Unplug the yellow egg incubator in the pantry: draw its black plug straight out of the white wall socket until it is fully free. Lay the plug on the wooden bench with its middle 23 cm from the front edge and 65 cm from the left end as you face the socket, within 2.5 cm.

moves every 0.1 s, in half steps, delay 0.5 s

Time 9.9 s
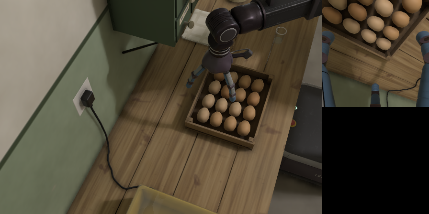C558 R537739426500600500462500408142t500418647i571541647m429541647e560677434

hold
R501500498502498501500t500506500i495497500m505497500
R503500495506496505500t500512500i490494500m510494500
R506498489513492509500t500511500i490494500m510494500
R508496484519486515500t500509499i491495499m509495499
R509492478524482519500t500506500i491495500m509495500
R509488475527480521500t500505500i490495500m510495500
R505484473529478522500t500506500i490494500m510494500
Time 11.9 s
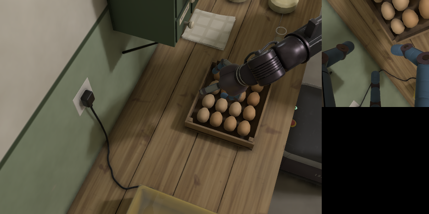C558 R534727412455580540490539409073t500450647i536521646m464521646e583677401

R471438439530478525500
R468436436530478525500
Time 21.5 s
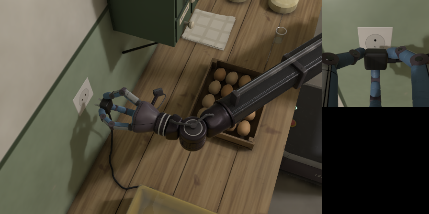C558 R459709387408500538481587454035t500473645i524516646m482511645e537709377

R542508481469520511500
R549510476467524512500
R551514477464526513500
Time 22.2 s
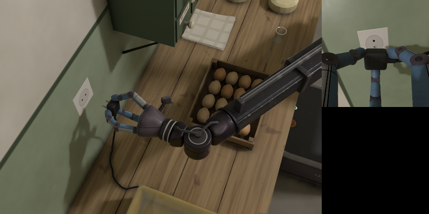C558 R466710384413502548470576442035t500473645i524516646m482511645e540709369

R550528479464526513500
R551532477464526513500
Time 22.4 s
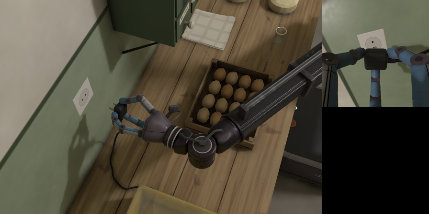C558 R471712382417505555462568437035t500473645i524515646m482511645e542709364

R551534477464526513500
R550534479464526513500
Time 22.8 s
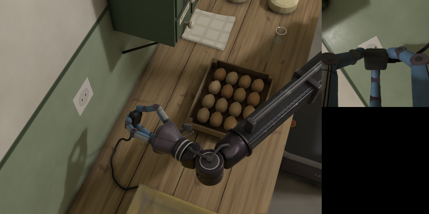C558 R481717378427513567445546431035t500473645i524515646m482511645e545709354

R551540480462526512500
R549542480462526512500
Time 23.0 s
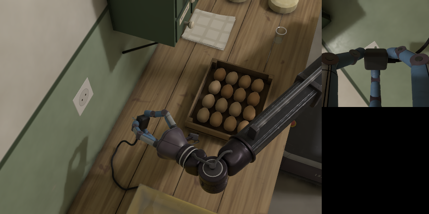C558 R485719377431517570439539431035t500473645i524515646m482511645e546709350

R550544479462526512500
R550542479464524513500
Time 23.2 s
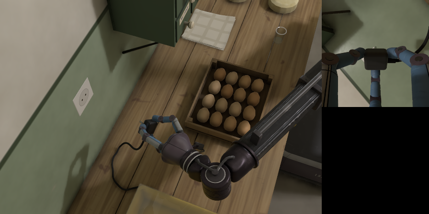C558 R489723375436522573432528432035t500473645i524515646m482511645e547709347

R551542480464526513500
R550544481464526513500
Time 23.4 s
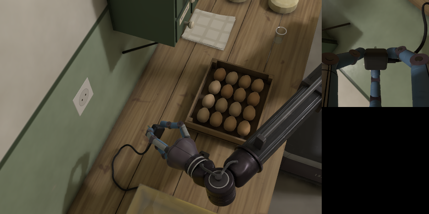C558 R494726373440528575426518435035t500473645i524515646m482511645e549709344

R550544481462526512500
R550544481462524512500
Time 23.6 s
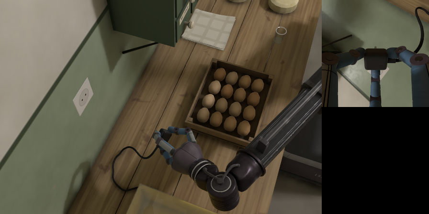C558 R499730371445535576421507440035t500473645i524515646m482511645e550709342

R551544480464524513500
R551542480464524513500
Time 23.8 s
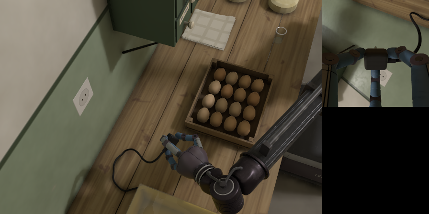C558 R504734369450541576416497446035t500473645i524515646m482511645e552709340

R549542480464526513500
R548540482465524511500
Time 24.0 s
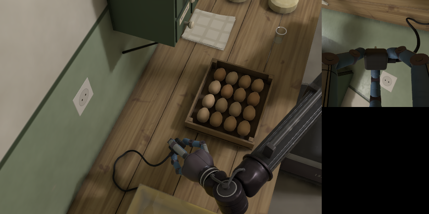C558 R508739367454548575412488454035t500473645i524515646m482511645e554709339

R540532485470520509500
R531524489478514507500
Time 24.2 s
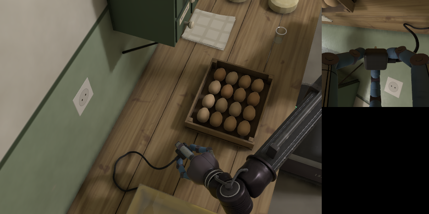C558 R513743365458555572410479463035t500473645i524515646m482511645e557709339

R516514495486508504500
R505506498
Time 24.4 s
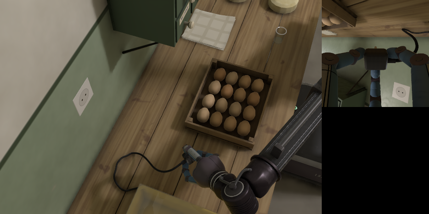C558 R518747363461561569408472473035t500473645i524515646m482511645e559709339

hold
R500500500500500500500
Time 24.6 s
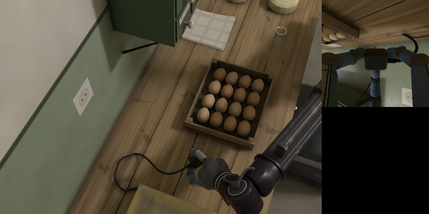C558 R522750362464567565407467482035t500473645i524515646m482511645e561709340

hold
hold
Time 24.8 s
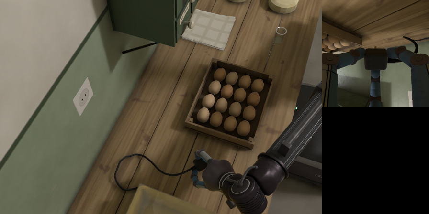C558 R524752361465569563407464487035t500473645i524515646m482511645e563709341

R500508500e501508498
R500522500e501524498
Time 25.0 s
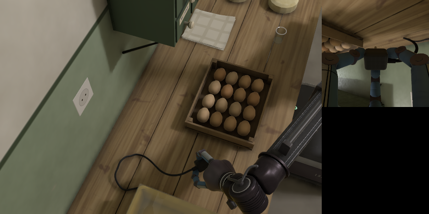C558 R524752361465570563407464488035t500473645i524515646m482511645e563709341

R500540500e500540500
R500556500e498550504
R500566500e497554505
R500566500e497554505
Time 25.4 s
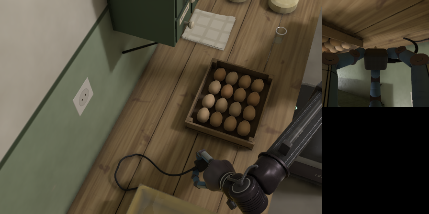C558 R524752361465570563407464488035t500473645i524515646m482511645e563709341

R500562500e499554502
R500560500e500552500
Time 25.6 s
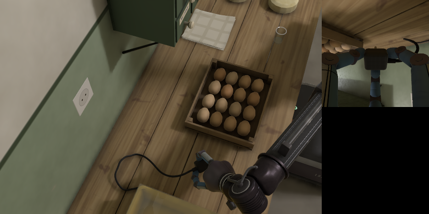C558 R524755361465570563407464488035t500473645i524515646m482511645e563712341

R500558500e500552500
R500554500e501552498
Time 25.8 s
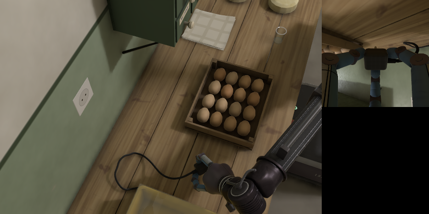C558 R524761361465570562407465488035t500473645i524515646m482511645e563717341

R500544500e503550495
Re502532496
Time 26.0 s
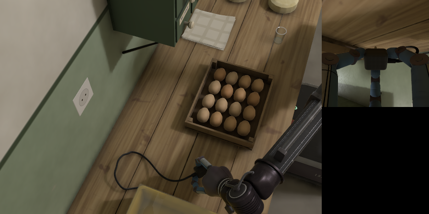C558 R524767361465571561407465488035t500473645i524515646m482511645e563722341

hold
hold
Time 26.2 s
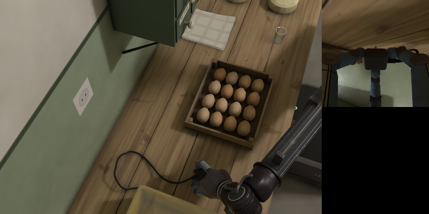C558 R524771361465571562407465488035t500473645i524515646m482511645e563727341

hold
hold
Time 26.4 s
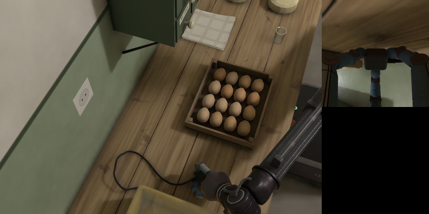C558 R524775361465570562407464488035t500473645i524515646m482510645e563732341

Rt500530484i464477473m535480472
Rt500513495i483489492m517491491
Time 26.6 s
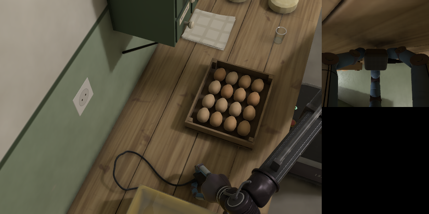C558 R524776361464569563408464488035t500473645i524516646m482510645e563734340

Rt500499500i500500501m500500501
Rt500499500i501500500
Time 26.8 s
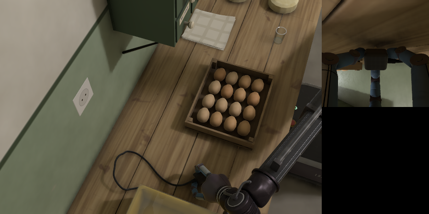C558 R524776361465569563408464488035t500473645i524516646m482511645e563734341

Rt500499500i501500500m499500500
R499502502t500499499i501500499m499501499
Rt500496500i503501499m496502499
Rt500492500i506502499m488508500
Rt500491501i507502500m489507501
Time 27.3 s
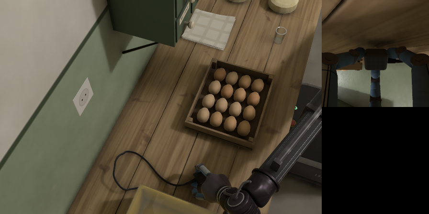C558 R524776361465569563408464488040t500471646i525517647m480512646e563734340

Rt500495501i504500501m492505501
Rt500498501i503500501m495503501
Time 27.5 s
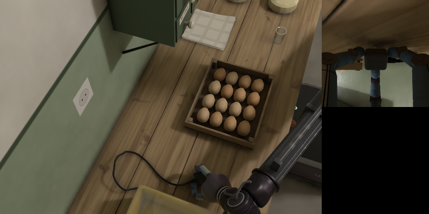C558 R524777361465569563408464488041t500470646i526518647m480511646e563734341

R500496500502498501500t500494500i506503500m492504500
R502492501504496505500t500494500i506504500
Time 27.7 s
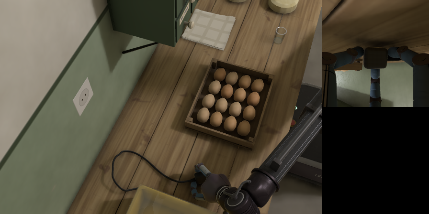C558 R524777361465570562407464488048t500466645i529518646m476514645e563734341

R503486499508492506500i505503500m494503500
R507478499511486510500
